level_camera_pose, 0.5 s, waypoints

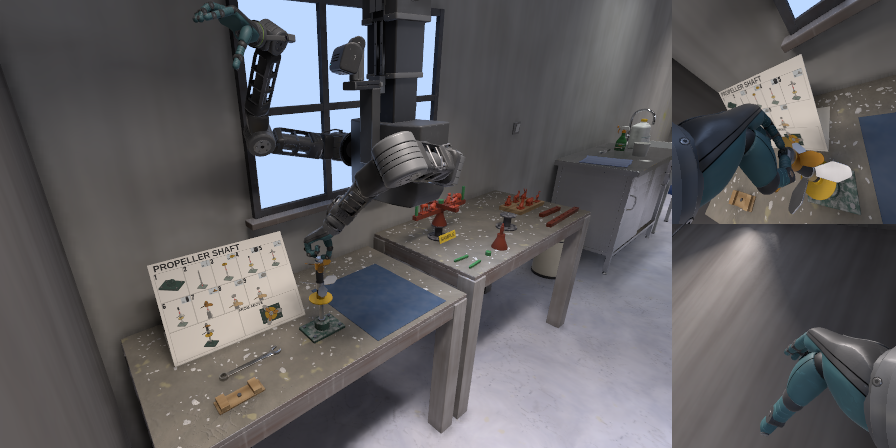R -259 -85 925, -31 57 -76, -33 -81 -48, 96, tips 15 -12 123, 21 106 124, 4 106 125, -13 107 122. L -77 572 1098, -1 100 -1, 93 0 -36, 4, tips 18 -32 106, 18 -60 108, 6 -43 67, -10 -40 59. Base. Camera 851, -1 37 93, 100 3 0
R435479481469557424467419452096t500500500i500500500m500500500r500500500 L481643524499600499593500464004t500500500i500500500m500500500r500500500 B500500500

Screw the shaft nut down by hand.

L481643526499600501520501402000t501493497i501508496m500499496r500499497
